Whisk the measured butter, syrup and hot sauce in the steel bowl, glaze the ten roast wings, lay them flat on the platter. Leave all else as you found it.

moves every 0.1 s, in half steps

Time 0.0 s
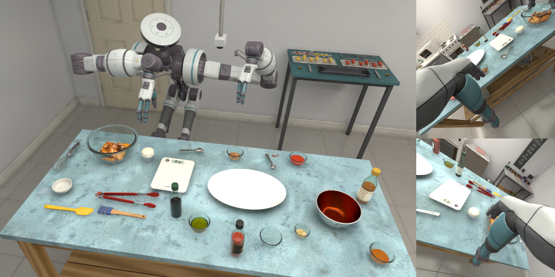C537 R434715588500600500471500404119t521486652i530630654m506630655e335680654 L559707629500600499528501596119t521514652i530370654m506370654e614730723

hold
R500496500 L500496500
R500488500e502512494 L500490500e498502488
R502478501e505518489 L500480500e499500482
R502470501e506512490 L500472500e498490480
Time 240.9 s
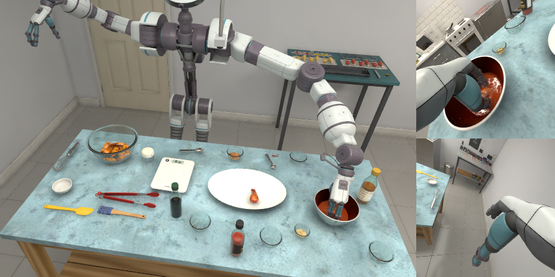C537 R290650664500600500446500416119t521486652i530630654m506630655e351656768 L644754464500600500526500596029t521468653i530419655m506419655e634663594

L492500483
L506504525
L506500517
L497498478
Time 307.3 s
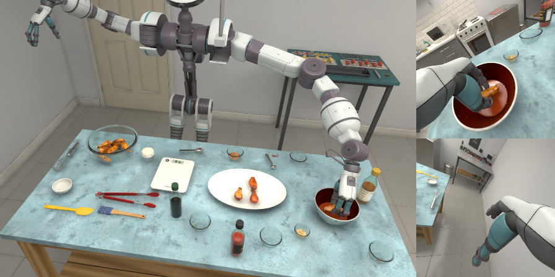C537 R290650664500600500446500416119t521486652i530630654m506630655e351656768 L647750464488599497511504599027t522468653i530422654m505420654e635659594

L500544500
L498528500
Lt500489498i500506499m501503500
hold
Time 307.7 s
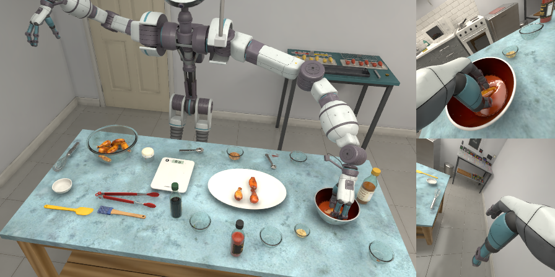C537 R289650664500600500446500416119t521486652i530630654m506630655e351656768 L647754464488599497511505599027t522468654i530422655m505420654e633661593

hold
Li500507498
hold
hold
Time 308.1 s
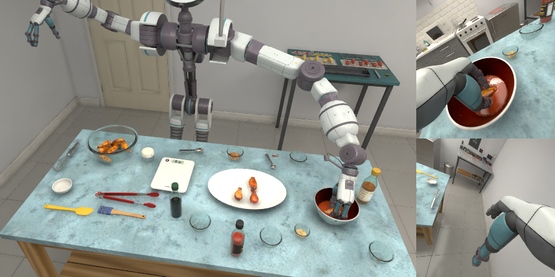C537 R289651664500600500446500416119t521486652i530630654m506630655e351656768 L647754464488599497511505599026t522468654i530422655m506420654e634661593

hold
hold
Lt500493498i500501499m500499500
Lt499501499i500493499m500494500
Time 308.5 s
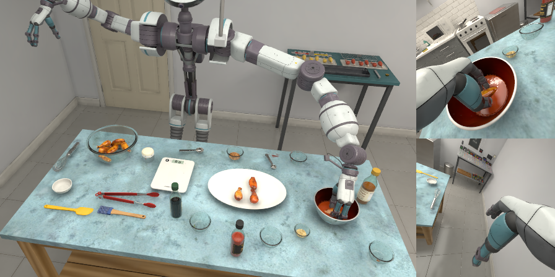C537 R289651664500600500446500416119t521486652i530630654m506630655e351656768 L647754464488599497511505599027t522468653i530421655m506419654e634661593

Lt499505500i500489500m500491500
Lt499506500i500489500m500492500
Lt500505500
Li500498500
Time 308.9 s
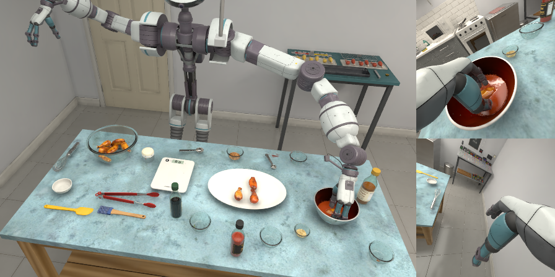C537 R290650664500600500446500416119t521486652i530630654m506630655e351656768 L647754464488599497511504599043t521473653i530410654m506410654e633661593

Lt500501500
L498500500502500498500
L494502501503504492500
L490506503502508486500
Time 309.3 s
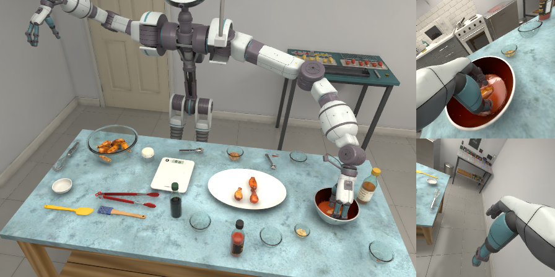C537 R290650664500600500446500416119t521486652i530630654m506630655e351656768 L646754464491600498513503599044t521474653i530410654m506410654e633660593

L490506503502510484500
L493504505504508485500
L494504503503504492500
hold
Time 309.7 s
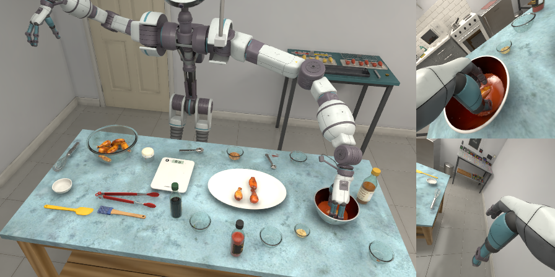C537 R289650664500600500446500416119t521486652i530630654m506630655e351656768 L645755465500600500517500598043t521474653i530410654m506410654e634659593

hold
hold
hold
hold
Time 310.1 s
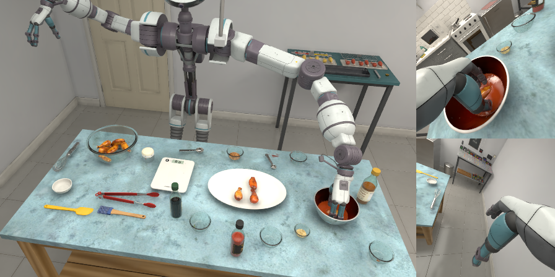C537 R289650664500600500446500416119t521486652i530630654m506630655e351656768 L645755465500600500517500598043t521474653i530410654m506410654e634659593

hold
L500502500t500499500i500501500m500501500
L500500500t500495500i500504500m500505500
hold
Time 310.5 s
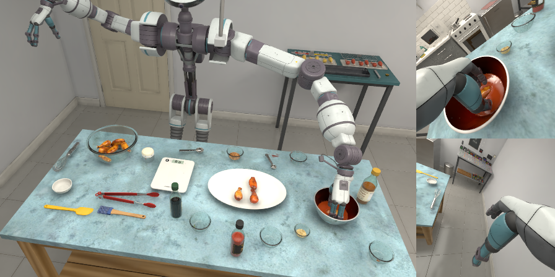C537 R289650664500600500446500416119t521486652i530630654m506630655e351656768 L645755465500600500517500598038t521471653i530412654m506413654e634659593

Lt500496500i500504500m500504500
L500502500t500496500i500504500m500505500
Li500504500
Lt500501500i500504500m500499500
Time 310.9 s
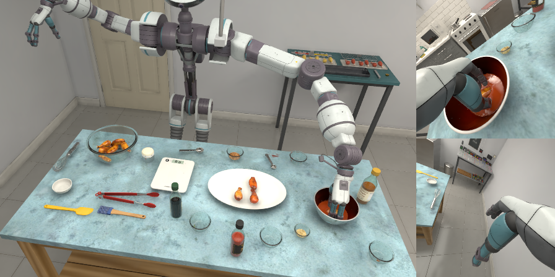C537 R289650664500600500446500416119t521486652i530630654m506630655e351656768 L645755465500600500517500598032t521469653i530416655m506417655e634659593

L500502498t500497500i500502500m500501500
L499500490t500493499i500504499m500503499
L498498486t501489498i500505499m500504499
L501498510t501489498i500506499m500504499
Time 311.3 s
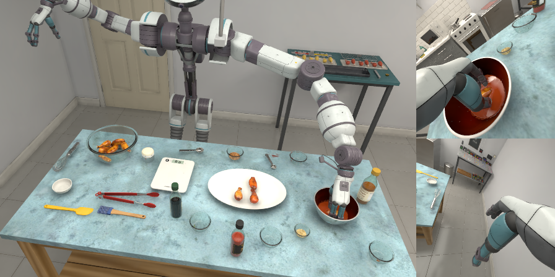C537 R290650664500600500446500416119t521486652i530630654m506630655e351656768 L645755463500600500517500598030t521467653i530417655m506417654e633659592

L507498533
L503500510
L494500469t501490498m500505499
L494502485i499506498
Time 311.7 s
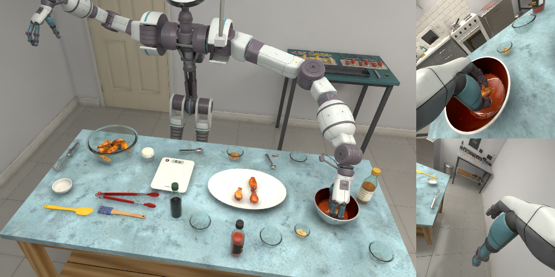C537 R290650665500600500446500416119t521486652i530630654m506630655e351656768 L645754463499600500517500598029t522467653i530417655m506417655e633659592

L503502524
L506500515
L497498478
L494494475
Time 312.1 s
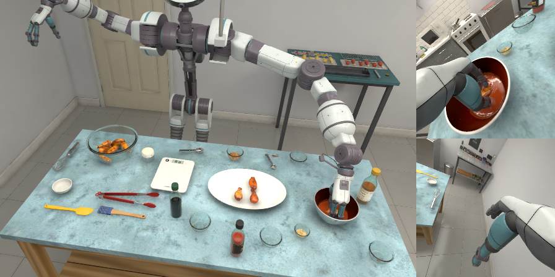C537 R290650665500600500446500416119t521486652i530630654m506630655e351656768 L645754463499600500517500598029t522467653i529418654m506418655e634660593

L500490500
L504472514e517474520
L501452510
L500432502
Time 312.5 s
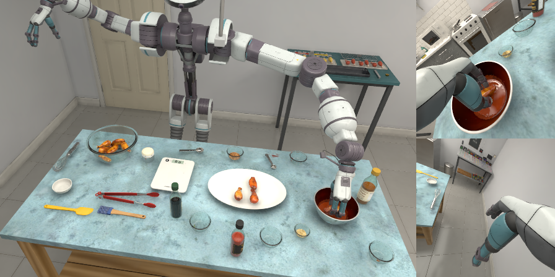C537 R290650664500600500446500416119t521486652i530630654m506630655e351656768 L645748465500600500517500598028t522467653i529418654m506418655e635656595

L500424500
L500424498
L500434498
L500460500
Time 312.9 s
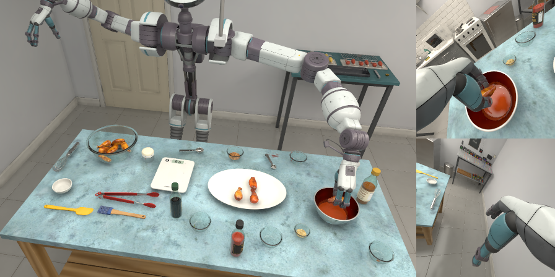C537 R289650664500600500446500416119t521486652i530630654m506630655e351656768 L645733465500600500517500599028t522467653i529418654m506418655e638652598

L500486500
hold
hold
hold
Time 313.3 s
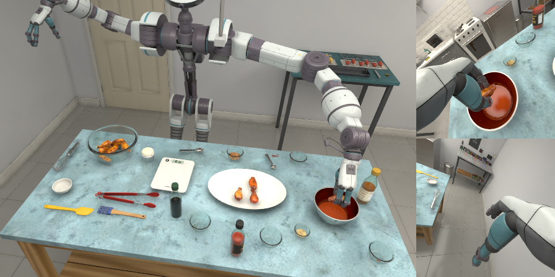C537 R290650664500600500446500416119t521486652i530630654m506630655e351656768 L646733465500600500517500599028t522467653i529418654m506418655e638652598

hold
hold
hold
hold
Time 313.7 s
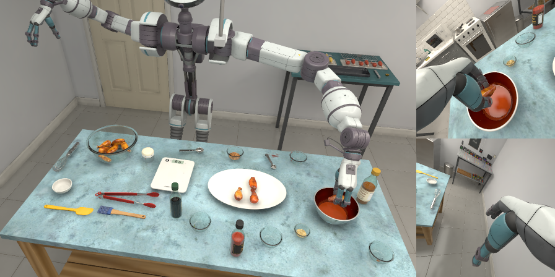C537 R289650664500600500446500416119t521486652i530630654m506630655e351656768 L646733465500600500517500598028t522467653i529418654m506418655e638652598

hold
hold
hold
L470494514500514500500
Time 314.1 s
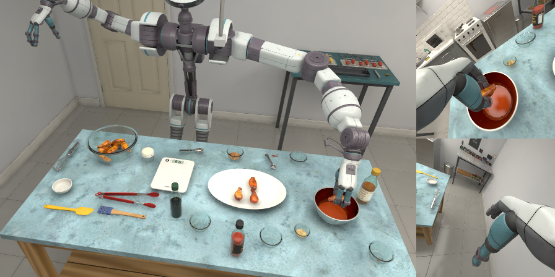C537 R290650664500600500446500416119t521486652i530630654m506630655e351656768 L645733465500600500518500598028t522467653i529418654m506418655e638652598

L439488529500528502500
L413482540500538502500
L404478548501544504500
L396478551503548504500
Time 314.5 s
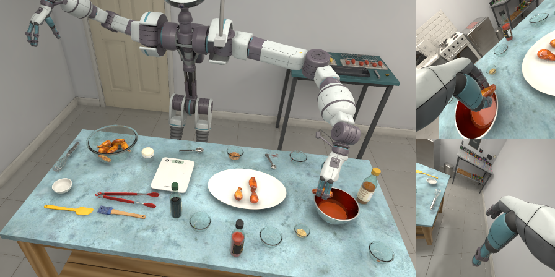C537 R290650664500600500446500416119t521486652i530630654m506630655e351656768 L628729473499600500544501590028t522467653i529418654m506418655e640650604

L396480551503548504500
L392482548503548506500
L394484549503548506500
L394486549503548506500e500492498
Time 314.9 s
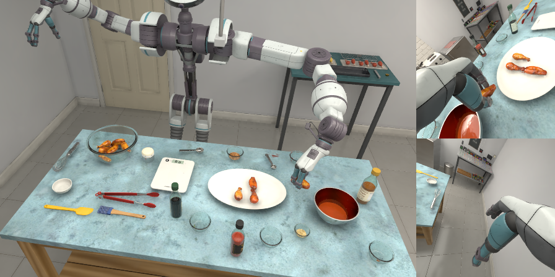C537 R290650664500600500446500416119t521486652i530630654m506630655e351656768 L607726483498600501570501571028t522467653i529418654m506418655e642650607

L394494551505548503500
L392502549505548503500
L392516551505548503500
L396526549505550503500
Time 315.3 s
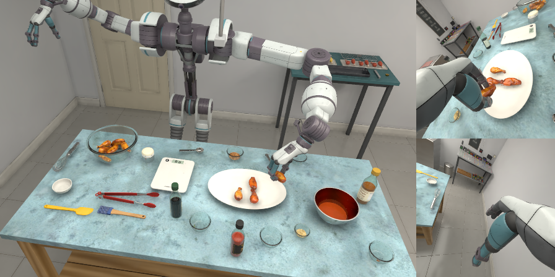C537 R289650664500600500446500416119t521486652i530630654m506630655e351656768 L585727493498600504590500544028t522467653i529418654m506418655e641649605

L396534549505550503500
L398538549505548503500
L397540547505548503500e476514455
L399540546505546503500e471514450
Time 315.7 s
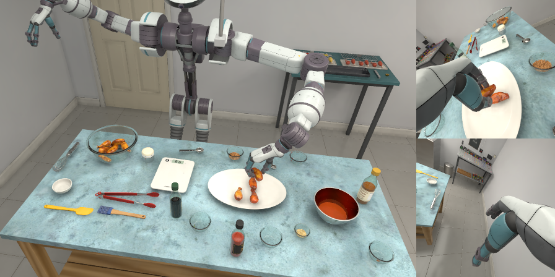C537 R290650664500600500446500416119t521486652i530630654m506630655e351656768 L565735502498600506599501512028t522467653i529418654m506418655e637653597

L403542544504544501500
L424552537502536502500
L449560525502524502500
L476560514502512502500
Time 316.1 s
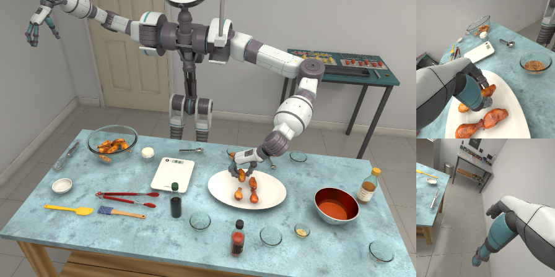C537 R289651664500600500446500416119t521486652i530630654m506630655e351656768 L551745509499600508599501490028t522467653i529418654m506418655e631657589

L489554506
L498536502500502500500
hold
hold
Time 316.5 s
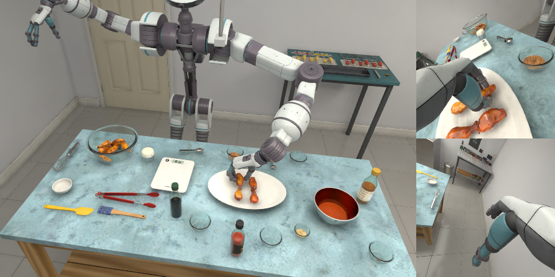C537 R290650664500600500446500416119t521486652i530630654m506630655e351656768 L550751509500600509599502488028t522467653i529418654m506418655e630660586

hold
hold
L500500500
hold
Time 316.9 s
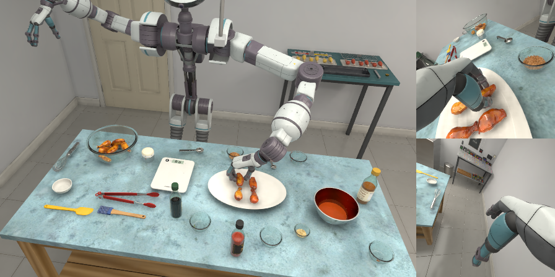C537 R290650664500600500446500416119t521486652i530630654m506630655e351656768 L550751509500600509599501488028t522467653i529418654m506418655e630660586

hold
L500506500
L500512500
L500518500
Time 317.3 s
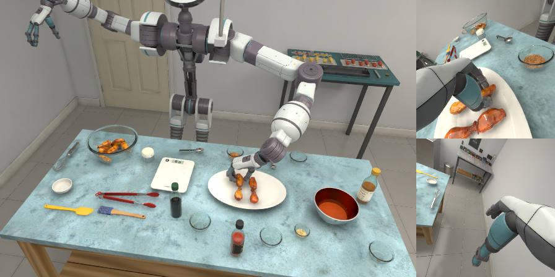C537 R289650664500600500446500416119t521486652i530630654m506630655e351656768 L550753509500600509599501488028t522467653i529418654m506418655e629660586

L500514500
L500508500
hold
hold
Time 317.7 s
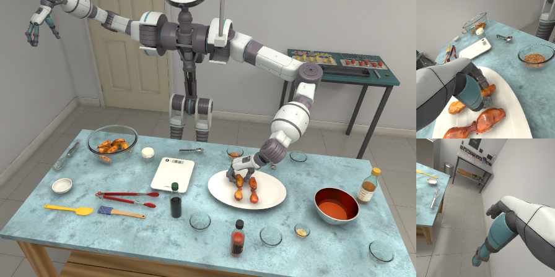C537 R289650664500600500446500416119t521486652i530630654m506630655e351656768 L550754509499600509599502488028t522467653i529419654m506418655e629661586

hold
hold
hold
hold
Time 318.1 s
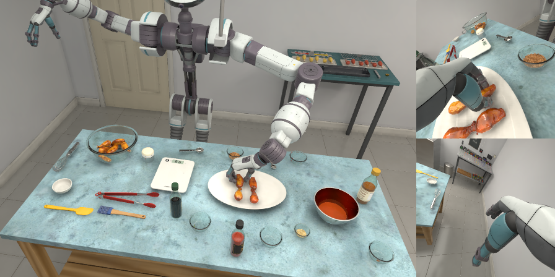C537 R289650664500600500446500416119t521486652i530630654m506630655e351656768 L550754509499600509599502488028t522467653i529419654m506418654e629661586

hold
Lt500495499i500503500m500502500
Lt500499500i500501500m500501500
Lt500501500i500499500m500499500
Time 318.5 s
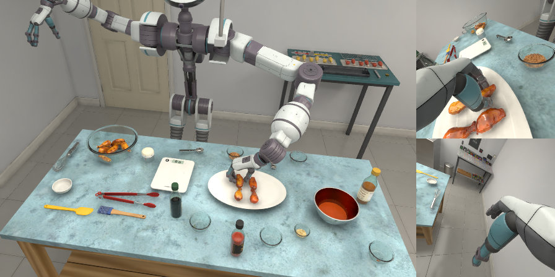C537 R289650664500600500446500416119t521486652i530630654m506630655e351656768 L550754509499600509599502488030t522468654i529418654m506418655e629661586

hold
Lt500500499i500499500m500498500
Lt500501500i500499500
Lt500503500i500496500m500496500
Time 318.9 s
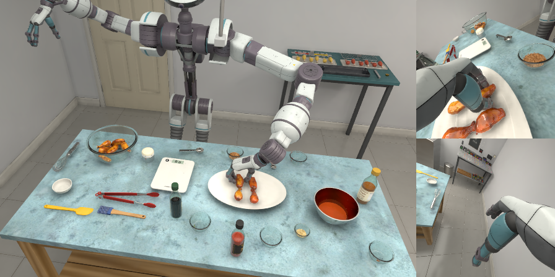C537 R289650664500600500446500416119t521486652i530630654m506630655e351656768 L550754509499600509599502488034t521470653i529416654m505416655e629661586

Lt500504500i500495500m500495500
Lt500502500m500497500
Li500499500m500498500
Li500501500
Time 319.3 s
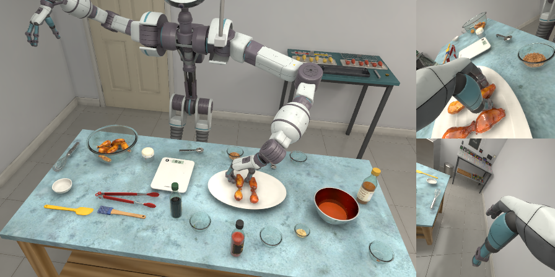C537 R290650664500600500446500416119t521486652i530630654m506630655e351656768 L550754509500600509599501488040t521473653i529412654m505412655e629661586

hold
L500486498e502488500
L500460498m500501500
L490436497500498500500
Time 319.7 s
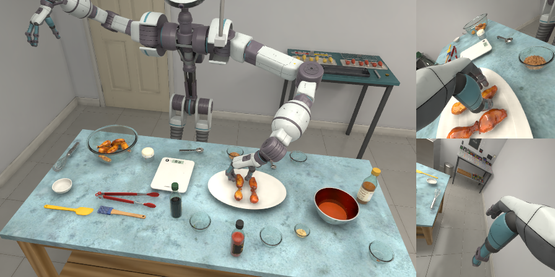C537 R290650664500600500446500416119t521486652i530630654m506630655e351656768 L550749509500600508599501488040t521473653i529413654m505412655e630659586

L474430504500494500500i500499501
L445438512500488500500
L414452520500482498500
L389464528500478498500e492488487
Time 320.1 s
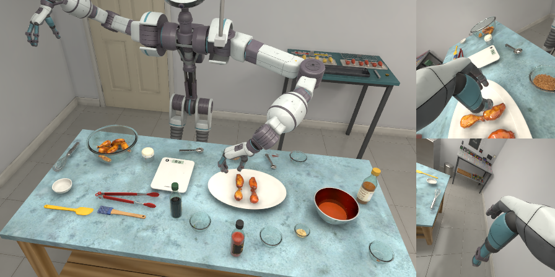C537 R290650664500600500446500416119t521486652i530630654m506630655e351656768 L537738512500600508600500498040t521473653i529412655m505412655e631656587

L377468529498474498500e487486480
L375468530498474498500e482488472
L373472532498474500500e475494465
L375474530498474500500e468494458
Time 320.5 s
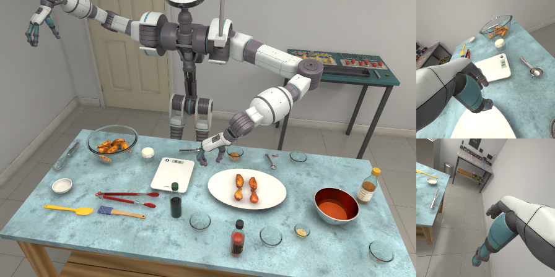C537 R289650664500600500446500416119t521486652i530630654m506630655e351656768 L512732517500600507599499516040t521473653i529412655m505412655e627654582

L373474530498472500500e461492451
L373478532498472498500e452494442
L373480532498474498500e443496437
L373482530498474498500e432500433
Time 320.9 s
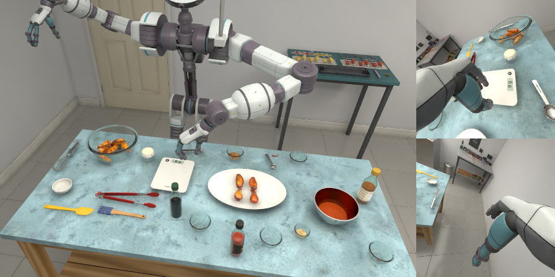C537 R290650664500600500446500416119t521486652i530630654m506630655e351656768 L487727523500600506594498534040t521473653i529412655m505412655e617652570

L373484530498474500500e421504428
L371490532498474500500e411510426
L373492530498474498500e399516425
L371490528498472498500e387518427
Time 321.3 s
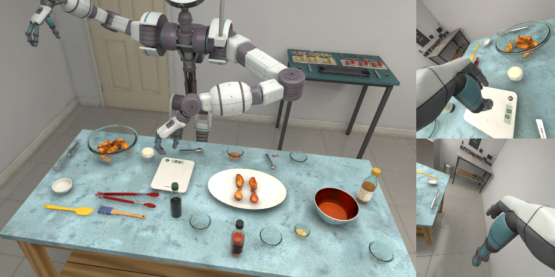C537 R290650664500600500446500416119t521486652i530630654m506630655e351656768 L461725529500600505586497551040t521473653i529412655m505412655e600654555

L371496530500472498500e377520430
L371498532500472498500e368522436
L371496530498474498500e361520443
L373498530497474496500e354520450
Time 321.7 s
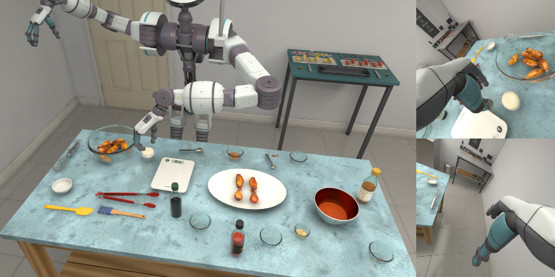C537 R289650664500600500446500416119t521486652i530630654m506630655e351656768 L435724535501600505575496566040t521473653i529412655m505412655e574657542

L373498530497474496500e347518457
L375496530497474496500e346514467
L379496529498474498500e350510479
L394496525498478498500e367506490
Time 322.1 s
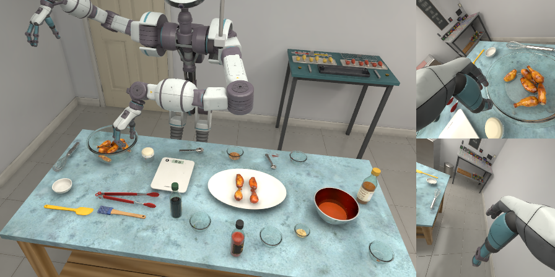C537 R289650664500600500446500416119t521486652i530630654m506630655e351656768 L410723541502600505561495579040t521473653i529412655m505412655e543660535

L418498520500482498500e396506496
L449500513e433504499
L479502507500496500500
hold
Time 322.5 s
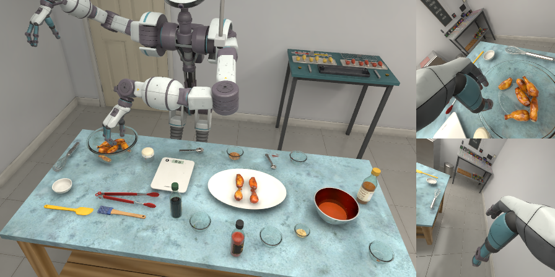C537 R289651664500600500446500416119t521486652i530630654m506630655e351656768 L401723544502600505556494583040t521473653i529412655m505412655e528661535

hold
hold
L495514523504500497500t500498500i500501500m500501500
L488528546507500495500
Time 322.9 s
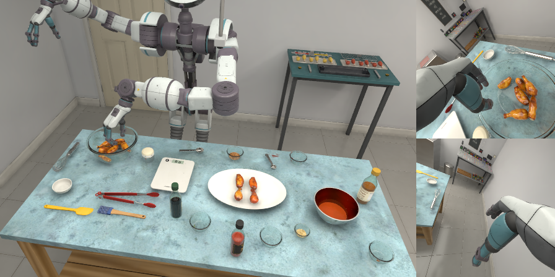C537 R290650664500600500446500416119t521486652i530630654m506630655e351656768 L401724546503600507556493582039t521472653i529412655m505413655e528661535

L485540567511500490500
L486544573511500490500e455524508
L489548568509500491500e459524510
L492554558509500493500e467530511
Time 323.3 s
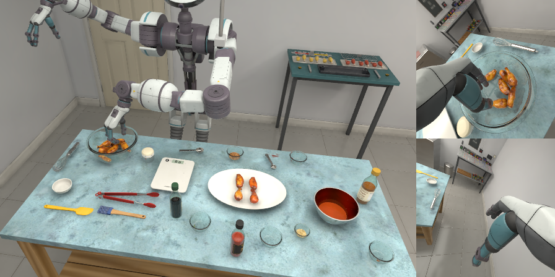C537 R289650664500600500446500416119t521486652i530630654m506630655e351656768 L399734560509599513555484582037t522471653i529413655m505413655e519667537

L499560538e481536509
L503564522e495538509
L506556511e503532508
L505544507
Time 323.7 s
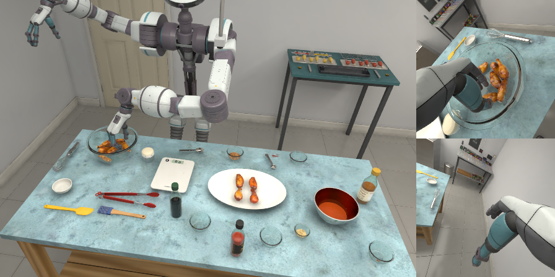C537 R290650664500600500446500416119t521486652i530630654m506630655e351656768 L399745564510598515555482581037t522471653i529413655m505413655e517674538

L505540507
L505536507
L503524504
hold
